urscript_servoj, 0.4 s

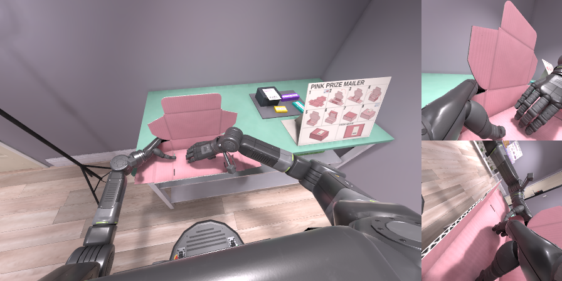R joints 39 34 -58 106 58 -56 -43, 426 -33 814, 35 3 -94, -2 100 3, 96, tips 15 -14 122, 21 106 124, 4 107 125, -13 107 122, -28 104 102. L joints 14 16 -7 84 94 -54 -30, 488 86 843, 0 -86 -50, -86 25 -44, 74, tips 15 -2 125, 21 -90 126, 4 -92 126, -12 -93 122, -27 -95 107. Torso joints 306. Base. Head -10 50. Camera 80 -12 1390, 61 -11 -79, -17 -98 1
servoj([0.6885, 0.5850, -1.0082, 1.8563, 1.0048, -0.9779, -0.7422]) # right
rq_move(0) # right
set_thumb([0.015, -0.014, 0.122]) # right
set_index([0.021, 0.106, 0.124]) # right
set_middle([0.004, 0.107, 0.125]) # right
set_ring([-0.013, 0.107, 0.122]) # right
set_little([-0.028, 0.104, 0.102]) # right
servoj([0.2385, 0.2755, -0.1301, 1.4745, 1.6356, -0.9392, -0.5183]) # left
rq_move(59) # left
set_thumb([0.015, -0.002, 0.125]) # left
set_index([0.021, -0.090, 0.126]) # left
set_middle([0.004, -0.092, 0.126]) # left
set_ring([-0.012, -0.093, 0.122]) # left
set_little([-0.027, -0.095, 0.107]) # left
set_torso([0.306])
set_base([0.000, 0.000, 0.0000])
set_head([-0.1738, 0.8735])

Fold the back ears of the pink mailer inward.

servoj([0.6819, 0.5835, -1.0163, 1.8421, 0.9962, -0.9764, -0.7471]) # right
rq_move(21) # right
set_thumb([0.020, -0.001, 0.126]) # right
set_index([0.022, 0.092, 0.127]) # right
servoj([0.1402, 0.2283, -0.1466, 1.5627, 1.5157, -0.7104, -0.4407]) # left
rq_move(57) # left
set_index([0.021, -0.092, 0.126]) # left
set_little([-0.028, -0.095, 0.107]) # left
set_torso([0.304])
set_base([0.000, 0.000, -0.0003])
